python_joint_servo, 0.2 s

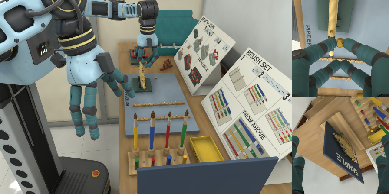R joints 113 79 -86 124 98 -99 -24, 409 -306 305, 26 0 -97, 33 94 9, 112, tips 19 -66 131, 19 66 131, -19 66 131, -19 -66 131. L joints 66 56 -61 118 81 -103 -103, 422 214 165, 1 0 -100, 94 34 1, 7, tips 19 11 131, 19 -13 131, -19 -6 130, -19 6 130. Torso joints 689. Base. Camera 532 -643 583, -11 81 -57, 99 14 2
right.servo_j([1.975, 1.387, -1.501, 2.173, 1.709, -1.725, -0.427])
right.gripper.move(0.112)
right.move_thumb(0.019, -0.066, 0.131)
right.move_index(0.019, 0.066, 0.131)
right.move_middle(-0.019, 0.066, 0.131)
right.move_ring(-0.019, -0.066, 0.131)
left.servo_j([1.153, 0.979, -1.071, 2.057, 1.419, -1.797, -1.797])
left.gripper.move(0.007)
left.move_thumb(0.019, 0.011, 0.131)
left.move_index(0.019, -0.013, 0.131)
left.move_middle(-0.019, -0.006, 0.130)
left.move_ring(-0.019, 0.006, 0.130)
torso.move(0.689)
base.move(0.000, 0.000, 0.000)

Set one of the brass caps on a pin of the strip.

right.servo_j([1.976, 1.384, -1.501, 2.170, 1.709, -1.726, -0.427])
left.servo_j([1.172, 1.022, -1.079, 2.125, 1.468, -1.798, -1.854])
left.gripper.move(0.000)
left.move_thumb(0.019, 0.005, 0.128)
left.move_index(0.019, -0.003, 0.128)
left.move_middle(-0.019, -0.001, 0.127)
left.move_ring(-0.019, 0.001, 0.127)
